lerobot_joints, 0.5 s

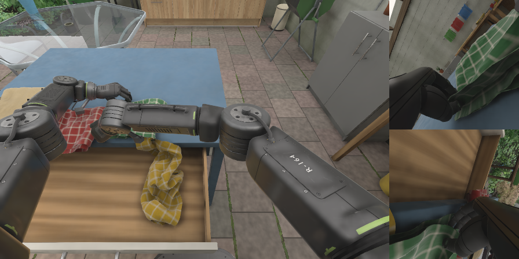R joints 77 -16 -93 66 56 -45 -50, 506 284 811, 77 14 -63, -44 83 -35, 20, tips 12 24 104, 18 56 105, 3 56 105, -11 56 102, -24 56 92. L joints 75 29 -90 15 163 -82 -113, 657 271 805, 26 -46 -85, -12 86 -50, 0, tips 14 -37 102, 17 -47 104, 4 -45 105, -11 -42 102, -23 -43 92. Torso joints 597. Base. Head 0 50. Camera 131 2 1263, 64 0 -77, 0 -100 0
{"right_j1.pos": 77.3, "right_j2.pos": -15.7, "right_j3.pos": -92.5, "right_j4.pos": 65.9, "right_j5.pos": 56.4, "right_j6.pos": -45.3, "right_j7.pos": -50.0, "right_grip.pos": 24, "right_thumb_x.pos": 12.4, "right_thumb_y.pos": 23.8, "right_thumb_z.pos": 104.0, "right_index_x.pos": 17.7, "right_index_y.pos": 55.7, "right_index_z.pos": 105.1, "right_middle_x.pos": 3.3, "right_middle_y.pos": 56.4, "right_middle_z.pos": 104.9, "right_ring_x.pos": -10.6, "right_ring_y.pos": 55.6, "right_ring_z.pos": 102.5, "right_little_x.pos": -23.7, "right_little_y.pos": 55.6, "right_little_z.pos": 92.3, "left_j1.pos": 74.8, "left_j2.pos": 29.2, "left_j3.pos": -90.1, "left_j4.pos": 14.6, "left_j5.pos": 163.3, "left_j6.pos": -81.8, "left_j7.pos": -113.5, "left_grip.pos": 0, "left_thumb_x.pos": 13.9, "left_thumb_y.pos": -37.1, "left_thumb_z.pos": 101.7, "left_index_x.pos": 16.9, "left_index_y.pos": -46.6, "left_index_z.pos": 104.4, "left_middle_x.pos": 3.7, "left_middle_y.pos": -45.4, "left_middle_z.pos": 104.6, "left_ring_x.pos": -10.6, "left_ring_y.pos": -41.6, "left_ring_z.pos": 102.0, "left_little_x.pos": -23.3, "left_little_y.pos": -43.5, "left_little_z.pos": 91.9, "t1.pos": 597.5, "forward.pos": 0.0, "left.pos": 0.0, "turn_left.pos": 0.0, "pan.pos": 0.0, "tilt.pos": 49.9}

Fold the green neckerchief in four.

{"right_j1.pos": 77.8, "right_j2.pos": -15.1, "right_j3.pos": -92.2, "right_j4.pos": 67.0, "right_j5.pos": 56.6, "right_j6.pos": -46.0, "right_j7.pos": -49.8, "right_grip.pos": 33, "right_thumb_x.pos": 12.4, "right_thumb_y.pos": 19.9, "right_thumb_z.pos": 104.1, "right_index_x.pos": 17.7, "right_index_y.pos": 58.6, "right_index_z.pos": 105.1, "right_middle_x.pos": 3.3, "right_middle_y.pos": 58.7, "right_middle_z.pos": 105.0, "right_ring_x.pos": -10.6, "right_ring_y.pos": 59.0, "right_ring_z.pos": 102.5, "right_little_x.pos": -22.9, "right_little_y.pos": 60.6, "right_little_z.pos": 91.6, "left_j1.pos": 74.7, "left_j2.pos": 28.4, "left_j3.pos": -90.1, "left_j4.pos": 13.1, "left_j5.pos": 163.3, "left_j6.pos": -82.6, "left_j7.pos": -113.7, "left_grip.pos": 0, "left_thumb_x.pos": 13.7, "left_thumb_y.pos": -43.7, "left_thumb_z.pos": 98.9, "left_index_x.pos": 17.1, "left_index_y.pos": -41.1, "left_index_z.pos": 102.2, "left_middle_x.pos": 3.7, "left_middle_y.pos": -43.1, "left_middle_z.pos": 103.7, "left_ring_x.pos": -10.6, "left_ring_y.pos": -41.5, "left_ring_z.pos": 102.0, "left_little_x.pos": -23.3, "left_little_y.pos": -43.4, "left_little_z.pos": 91.9, "t1.pos": 597.5, "forward.pos": 0.0, "left.pos": -0.1, "turn_left.pos": 0.0, "pan.pos": -0.2, "tilt.pos": 49.9}
